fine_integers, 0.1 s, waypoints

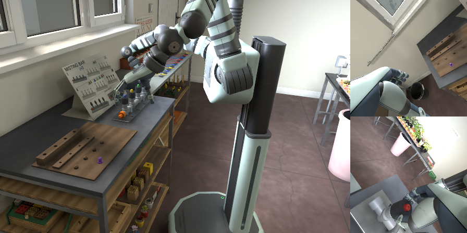R 417 -494 116, 0 0 -100, -98 21 0, 28, tips 13 18 104, 20 59 106, 5 58 105, -8 36 47. L 406 353 344, 0 0 -100, -100 0 0, 81, tips 13 10 103, 18 -89 104, 3 -89 105, -11 -90 102. Base. Camera 349 1122 662, -7 -90 -43, -100 6 5
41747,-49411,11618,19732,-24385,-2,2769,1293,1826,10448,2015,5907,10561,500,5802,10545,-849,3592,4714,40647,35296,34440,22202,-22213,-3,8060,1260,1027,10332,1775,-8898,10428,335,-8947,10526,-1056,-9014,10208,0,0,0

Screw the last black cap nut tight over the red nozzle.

41808,-49469,11496,19729,-24392,-29,1326,1362,3203,10163,1892,5128,10378,504,5087,10298,-845,3519,4766,40734,35271,34412,22200,-22215,-4,8060,1259,1027,10332,1776,-8898,10428,335,-8947,10526,-1057,-9014,10208,-29,-39,-7
